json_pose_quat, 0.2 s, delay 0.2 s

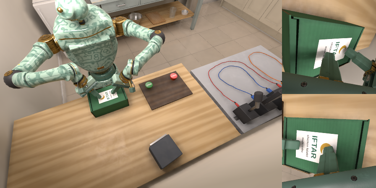R 567 -55 102, 27 35 -90, 31 -91 -26, 0. L 573 32 108, -8 -64 -76, -2 -76 65, 0. Base. Camera 1039 37 752, -50 18 -84, 38 92 -3
{"right": {"position": [0.567, -0.055, 0.102], "rotation": [0.157, -0.964, -0.136, -0.164], "gripper": 0.000}, "left": {"position": [0.573, 0.032, 0.108], "rotation": [0.344, 0.938, -0.020, -0.033], "gripper": 0.000}, "base": [0.000, 0.000, 0.000]}

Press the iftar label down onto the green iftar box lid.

{"right": {"position": [0.553, -0.081, 0.171]}, "left": {"position": [0.564, 0.062, 0.174], "rotation": [0.343, 0.938, -0.020, -0.033]}}
